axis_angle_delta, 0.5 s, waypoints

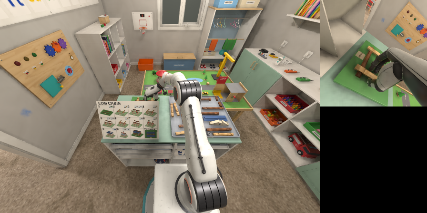R 716 237 51, 0 0 -100, 5 100 0, 29, tips 21 41 176, 34 92 178, 9 92 177, -14 56 92, -30 57 83. Base. Head 0 48. Camera 22 157 773, 67 0 -74, 0 -100 0

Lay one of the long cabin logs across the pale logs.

position: -0.5 -6.6 3.7; rotation: -0.01 -0.02 -1.00 10.0; gripper: 2.9; thumb: 0.0 0.0 0.0; index: 0.0 -0.1 0.0; middle: 0.0 0.0 0.0; ring: 0.0 0.1 0.1; little: 0.0 -0.1 0.1
base: 0.1 0.0 0.0
head: -0.1 0.0
